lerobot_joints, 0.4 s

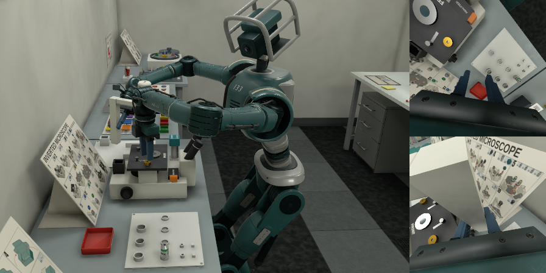R joints 93 47 -102 85 128 -37 -49, 596 -134 224, 35 71 -62, 90 -43 2, 30. L joints 108 45 -103 105 103 -87 -92, 446 188 242, -1 -1 -100, -50 87 0, 36. Torso joints 379. Base. Camera 367 1456 847, -8 -92 -39, -100 8 3
{"right_j1.pos": 92.8, "right_j2.pos": 47.3, "right_j3.pos": -101.8, "right_j4.pos": 84.8, "right_j5.pos": 128.5, "right_j6.pos": -37.3, "right_j7.pos": -48.6, "right_grip.pos": 27, "left_j1.pos": 107.9, "left_j2.pos": 45.1, "left_j3.pos": -102.5, "left_j4.pos": 104.9, "left_j5.pos": 103.0, "left_j6.pos": -87.0, "left_j7.pos": -92.1, "left_grip.pos": 32, "t1.pos": 379.0, "forward.pos": 0.0, "left.pos": 0.0, "turn_left.pos": 0.0}

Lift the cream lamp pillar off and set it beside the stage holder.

{"right_j1.pos": 106.6, "right_j2.pos": 51.8, "right_j3.pos": -121.2, "right_j4.pos": 93.1, "right_j5.pos": 112.8, "right_j6.pos": -20.5, "right_j7.pos": -16.3, "right_grip.pos": 17, "left_j1.pos": 108.0, "left_j2.pos": 45.2, "left_j3.pos": -102.5, "left_j4.pos": 105.0, "left_j5.pos": 103.1, "left_j6.pos": -87.1, "left_j7.pos": -92.1, "left_grip.pos": 32, "t1.pos": 377.9, "forward.pos": -0.2, "left.pos": 0.0, "turn_left.pos": 0.0}
